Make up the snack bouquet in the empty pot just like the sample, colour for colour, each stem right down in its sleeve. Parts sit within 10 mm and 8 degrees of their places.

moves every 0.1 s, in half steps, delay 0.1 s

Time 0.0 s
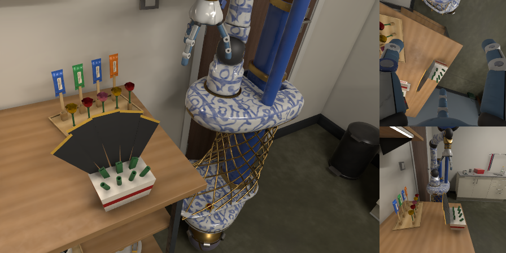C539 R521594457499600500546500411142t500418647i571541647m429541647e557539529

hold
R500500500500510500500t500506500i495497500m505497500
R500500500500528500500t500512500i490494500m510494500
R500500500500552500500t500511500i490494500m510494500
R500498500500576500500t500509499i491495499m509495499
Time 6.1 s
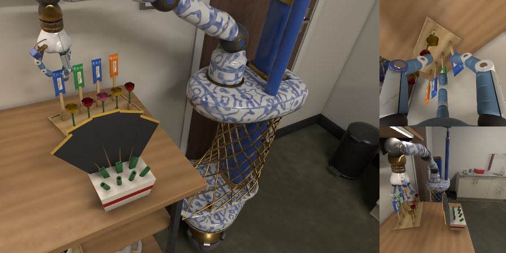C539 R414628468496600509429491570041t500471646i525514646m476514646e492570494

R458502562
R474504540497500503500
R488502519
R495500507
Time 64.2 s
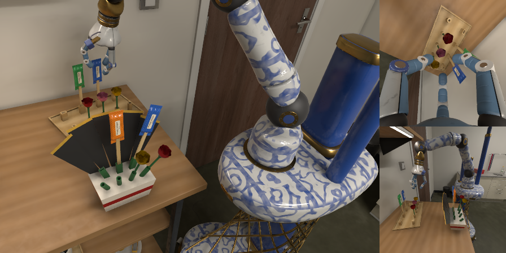C539 R446623475479597507435480574041t500471647i525514647m475515647e529546433

R467500603503496503500
R463506596502496502500
R462518588502496502500
R469524564
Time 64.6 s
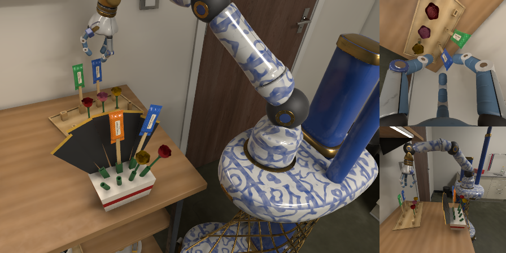C539 R439624497478597507433479571041t500471647i525514647m475515647e520559447

R480520541502498502500
R490510519
hold
hold
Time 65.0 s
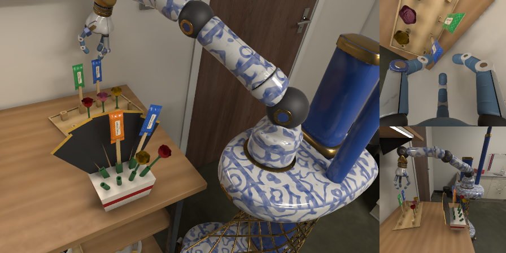C539 R434628508477597508432478570041t500471647i525514647m475515647e515573456

hold
R500500500
R500504500
R502526498
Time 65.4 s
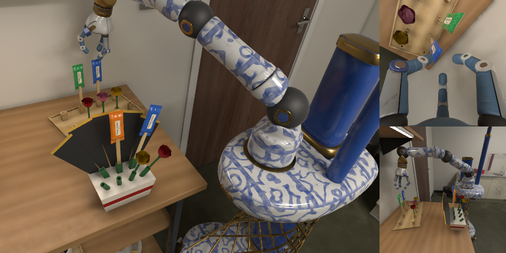C539 R434628508477597508432478570041t500471647i525514647m475515647e515572456

R503552497
R503566497
R502566500m501499499
R503556497t500504499i495497499m506496498
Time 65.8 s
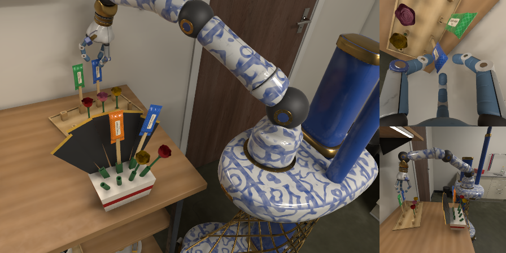C539 R435637507477597508432478570041t500471647i525514647m475515647e515572455

R507540494t500501500i499499500m501499500
R507520494t500503499i496498499m504498499
Rt500499500i501501500m498501500
Rm498501500
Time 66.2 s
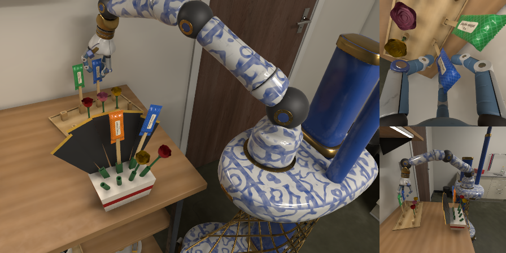C539 R435646506477597508432478570036t500473646i523513646m478513646e514572454

Rt500501501i499499501m501499501
Rt500504501i497498501m503498501
Rt500504500i496498500
Rt500506500i495497500m505497500
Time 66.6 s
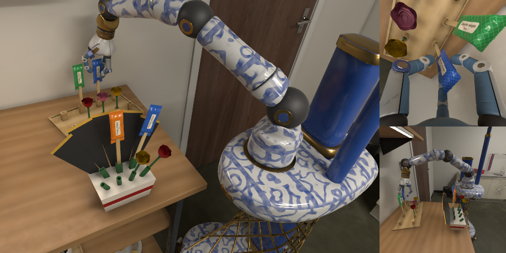C539 R436646506477597508432478570033t500476647i522513647m479512647e514572454

R500500500t500506500i499499500m501500500
Ri499500499m501500499
Rt500505500
Rt500506500
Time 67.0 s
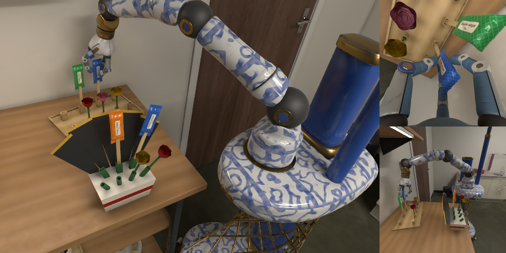C539 R435646506477597508432478570028t500482647i521512647m479512647e514572454

hold
Rt500505500i500499500
Rt500506500
Rt500506500
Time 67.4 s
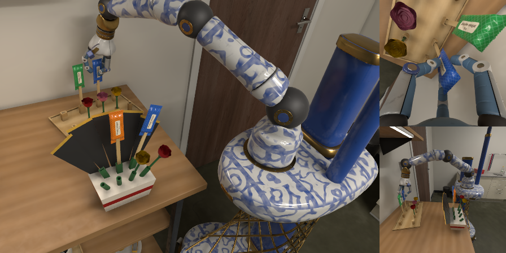C539 R435646506477597508432478570024t500488647i521512647m479512647e514572454

Rt500502499i497498499m502498499
Rt500504497i492496497m507495497
Rt500506495i488493495m511493495
Rt500508495i488493494m512493494
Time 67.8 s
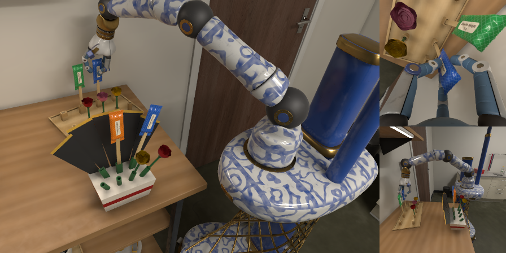C539 R435646506477597508432478570022t500490646i520512647m480512646e514572454

Ri489493495m511493495
Rm511494495
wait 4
R500498500
hold
hold
R500498500
hold
R500496500
R500480500
R500458500
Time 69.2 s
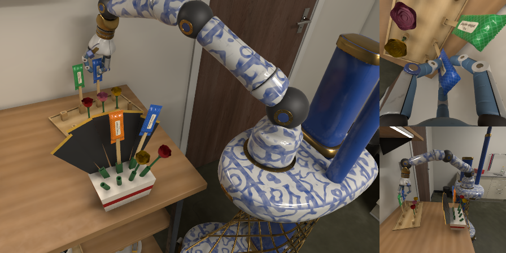C539 R435646506477597508432478570021t500490646i520512646m481511646e514572454

R502440500
R501432494
R504434472500502502500
R505440446501502504500
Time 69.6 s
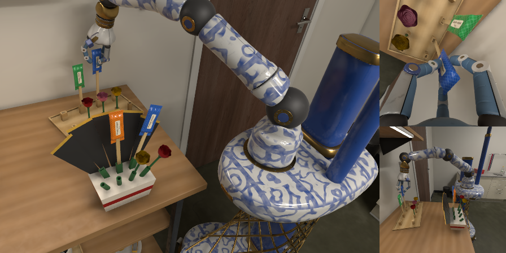C539 R436633505477597509432478570021t500490646i520511646m481512646e517566452

R494456422503502503500
R473474412503504503500
R448492411502504502500
R437500415502504500500
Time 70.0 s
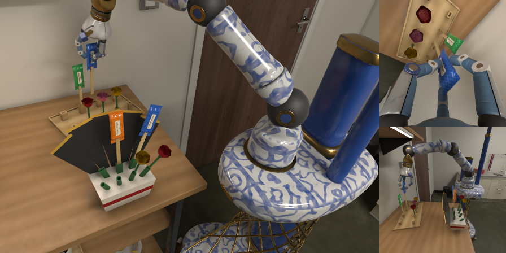C539 R433625491474596511434474571021t500490646i520511646m481512646e519559443

R444496412502504500500
R463484406502504502500
R494466403504504501500
R517456406504504499500
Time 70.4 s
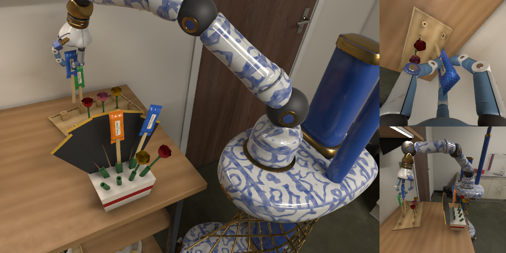C539 R422624473475596513436473572021t500490646i520511646m481512646e513562433

R535448413503504495500
R542444417501506494500
R542440419501506494500
R543436421503506493500
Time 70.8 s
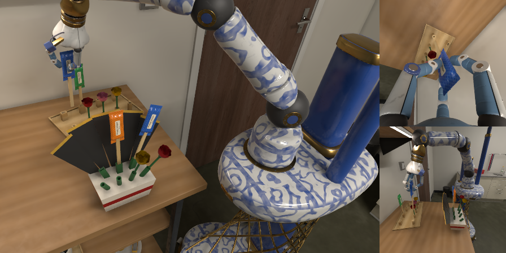C539 R428614454477596516439472574021t500490646i520511646m481512646e521552421

R541432426502506491500
R539430426502506489500
R539430426502506489500
R539432424501504487500
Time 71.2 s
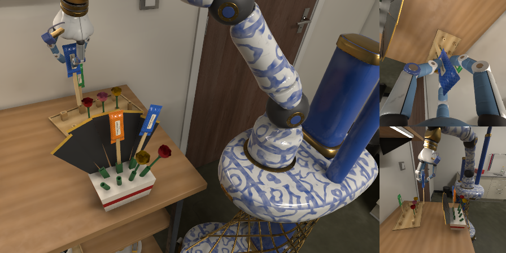C539 R437600437482597519440474576021t500490646i520511646m481512646e528545413

R538438420503504487500
R535450415503506485500
R530476410501506485500
R522506411501504487500
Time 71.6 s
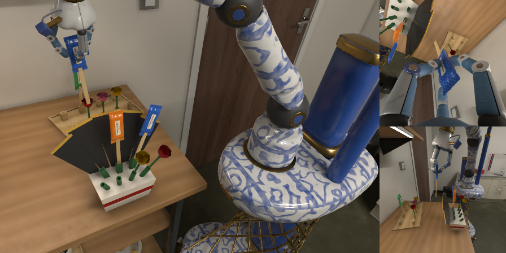C539 R446586418492597522442478578021t500490646i520511646m481512646e529545405

R513544419501504485500t500507497i489495495m510493496
R504572432501504485500
R494590444499504486500
R492596455499504486500
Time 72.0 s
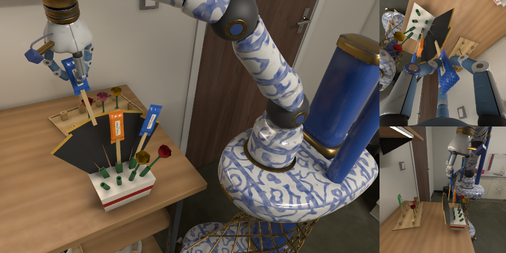C539 R449594403501597523442482579021t500490646i519512646m480511646e527549399

R490596463501504487500
R489590470500502490500
R493570479498502492500
R496546489499502494500t500508496i490494496m511495495
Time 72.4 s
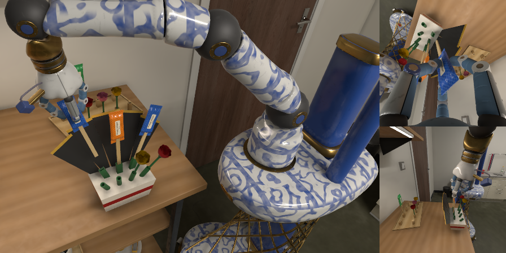C539 R447614394511597523442487581021t500490646i519512646m480510646e520558394

R497524495
hold
hold
hold
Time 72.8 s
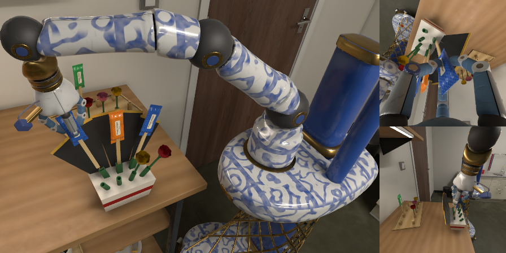C539 R446621393514596523443489581021t500490646i519512646m481511646e517561393

R500502500501496496500
R502506500500494492500
R502510502501496494500
R503512503
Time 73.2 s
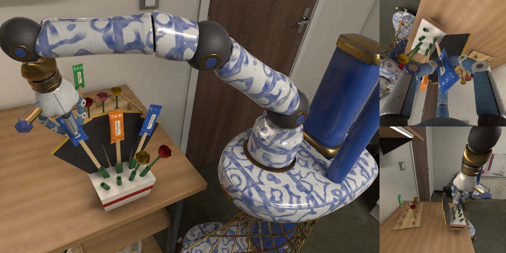C539 R446622393517596523440491580021t500490646i519512646m481511646e516563393

R505514503
R507518503
R509524504i490493495m511495495
R511530506
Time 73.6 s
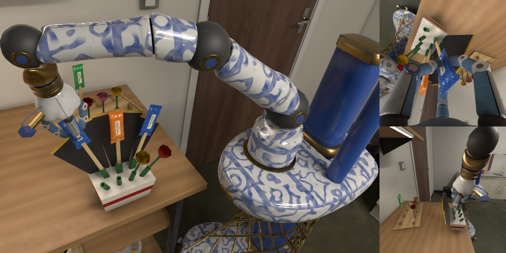C539 R447626393517596523440491580021t500490646i519512646m481511646e517562393

R511530506
R509526504
R505514503
R502504502
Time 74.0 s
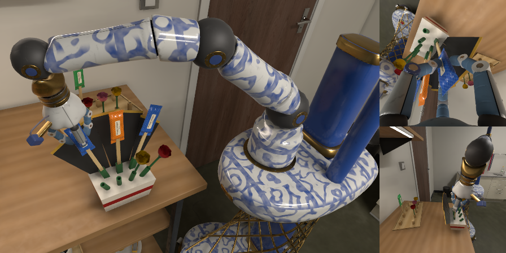C539 R449631394517596523440491580021t500490646i520511646m481511646e518561393

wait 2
Rt500504498i495497498m505497498
Rt500499500i499500500m501500500
Ri501500500m499500500
Rt500498500i501500500m499501500
Rt500498500i502501500m498501500
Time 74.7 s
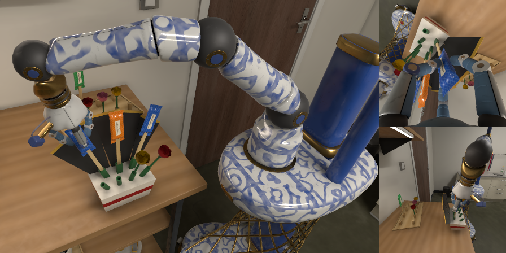C539 R450632394517596523440491580023t500488646i521512646m481512646e518560393

Rt500497500i502501500m497501500
Rt500487500i507504500m493503500
Rt500487500m494502500
Rm497501500
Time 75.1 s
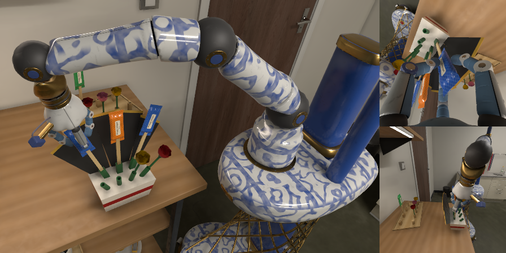C539 R450632394517596523440491580030t500484646i523513646m477514646e518560393

Ri502501500m501499500
R496490499t500497500m501500500
R489472498i499500500m501500500
R483456497t500498500i498499500
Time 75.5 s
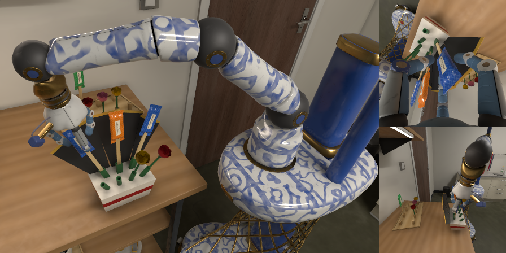C539 R449631394517596523440491580042t500473646i528516646m475514646e518561393

R479448496i497498500
R485440499498500500500
R501434506497500505500
R517430521496498511500t500495500i503502500m496502500
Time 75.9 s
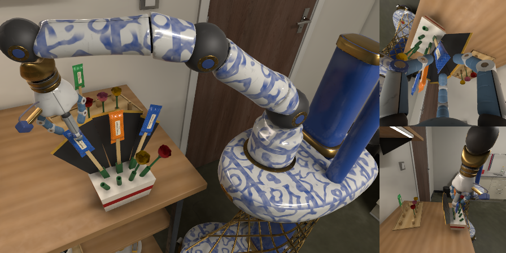C539 R446620394517596523440491580042t500472646i526515646m475515646e515564394

R525432542495498513500
R526452564493498514500
R521482588491496514500
R513508601491496514500
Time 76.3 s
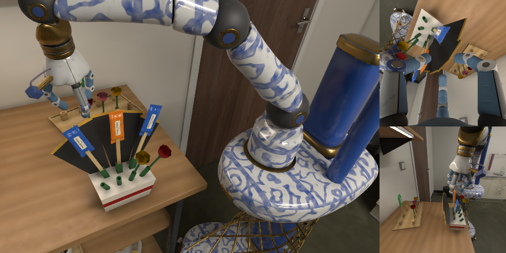C539 R450607402507598519440489579049t500467646i528516646m472516646e525550399

R510526604492496512500
R505536601492496512500
R505540599492496512500
R503542600492494510500
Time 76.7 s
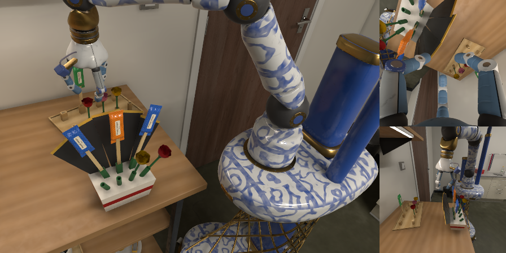C539 R452612423498599513438489578050t500467646i529517646m471517646e534542409

R502544598493494508500
R502546598493494508500
R502546598495494505500
R502546598495496503500
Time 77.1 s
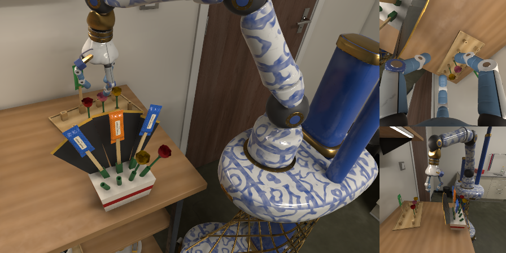C539 R452622444491599507436489576050t500467646i529517646m471517646e534541418

R502546596496496501500
R502546596496494499500
R504548595495494497500
R504552595497496495500
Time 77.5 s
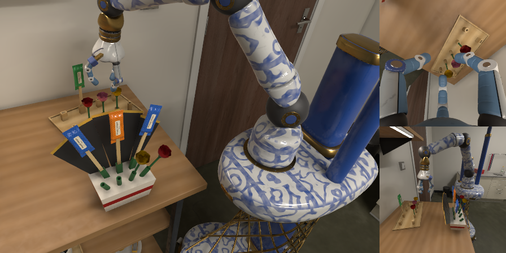C539 R453632464490600503433492574050t500467646i529517646m471517646e528546428

R503552591499496494500
R502552587500496492500
R503552583500498492500
R502548569501498494500
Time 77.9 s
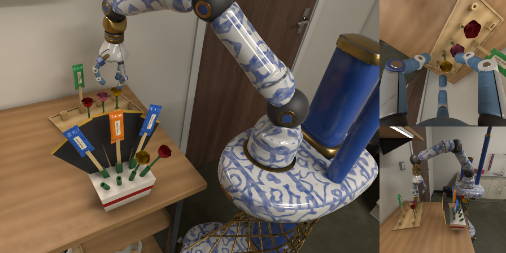C539 R454643484496600500430497572050t500467646i529517646m471517646e520556440

R502536547501498496500
R502522526501500496500
R501508512
hold
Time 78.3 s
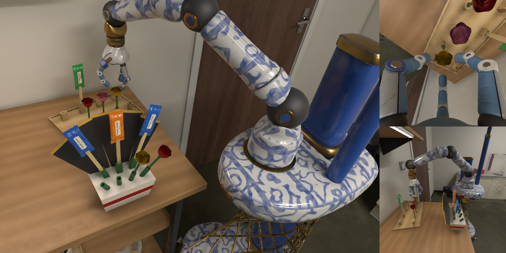C539 R454651495500600500430500571050t500467646i529517646m471517646e516565447

hold
hold
R497516497
R497532495t500502500i498499500m502499500
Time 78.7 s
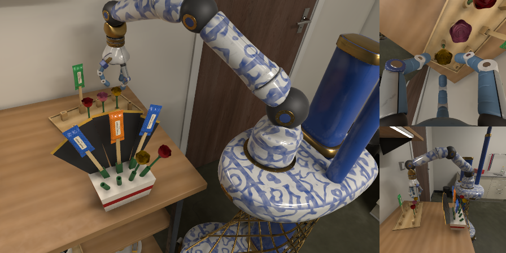C539 R454651496500600500430500571050t500467646i529517646m471517646e515565448

R499534496
R500522500t500505498i494496498m506496498
R502512500t500503500i498499500m502499500
Ri497498499m503498499
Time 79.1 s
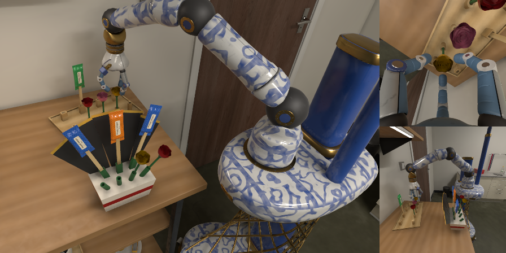C539 R454657495500600500430500571043t500470646i525515646m475515645e514568448

Rt500499501i501501501m499500501
Rt500501500i498499500m502499500
Rt500505499i494496499m506496499
Rt500504501i497498501m503499501
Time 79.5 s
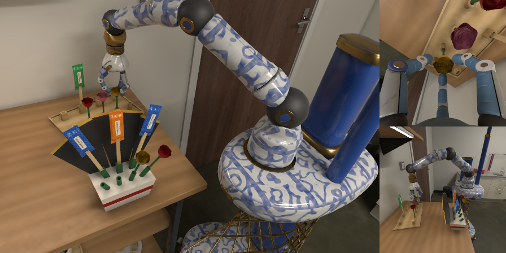C539 R454658495500600500430500571039t500472646i523513646m477513646e514567448

Rt500504501i497499501m503499501
Rt500499501i501501501m499501501
Rt500502498i496498498m504497498
Rt500505497i492495496m508495496
Rt500508496i490494495m510494495
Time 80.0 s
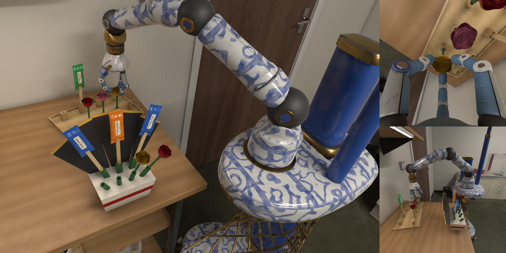C539 R454657495500600500430500571035t500474646i522513646m478513646e514567448

Ri491495496m509495496
Rt500506498
hold
hold
R500480500
